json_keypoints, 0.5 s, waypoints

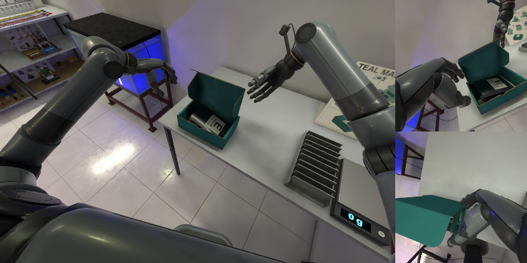R 635 -73 1020, -45 74 -50, 55 -21 -81, 91, tips 16 -7 123, 29 101 125, 6 101 125, -17 101 121. L 559 235 1034, 10 -34 -94, -90 36 -23, 49, tips 17 -14 123, 27 -80 125, 6 -80 124, -16 -80 121. Base. Camera 122 15 1378, 59 14 -79, 23 -97 0
{"right": {"points": [688.8, -162.4, 1079.8, 604.3, -61.6, 1064.7, 665.7, -85.3, 974.8], "thumb": [16.4, -7.1, 123.3], "index": [28.5, 100.6, 125.0], "middle": [5.6, 101.0, 124.6], "ring": [-17.5, 101.0, 120.9]}, "left": {"points": [546.7, 275.6, 1146.6, 527.4, 247.8, 1026.4, 589.9, 222.9, 1042.0], "thumb": [16.8, -14.1, 123.2], "index": [26.5, -79.6, 124.8], "middle": [5.6, -79.7, 124.4], "ring": [-15.5, -79.7, 121.0]}, "base": [0.0, 0.0, 0.000]}

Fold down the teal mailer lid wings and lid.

{"right": {"points": [696.9, -90.0, 1081.7, 615.3, 6.5, 1050.0, 679.6, -17.4, 974.9], "thumb": [16.4, -1.9, 123.2], "index": [28.3, 96.5, 124.4], "middle": [5.6, 95.2, 124.6], "ring": [-16.7, 93.6, 120.8]}, "left": {"points": [547.9, 277.3, 1145.5, 528.5, 249.4, 1025.4, 591.1, 224.4, 1041.0], "thumb": [16.9, -13.8, 123.2], "index": [26.3, -79.8, 124.8], "middle": [5.6, -79.8, 124.3], "ring": [-15.3, -80.0, 121.0]}, "base": [0.0, 0.0, 0.001]}
